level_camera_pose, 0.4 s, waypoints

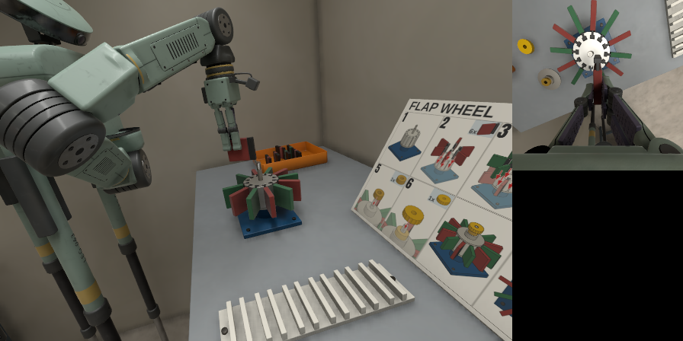R -75 127 581, 1 100 -1, -23 -1 -97, 11. Base. Camera 349, -5 34 94, 99 14 0
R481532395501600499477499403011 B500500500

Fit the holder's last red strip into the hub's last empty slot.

R476537402500600499470500405000
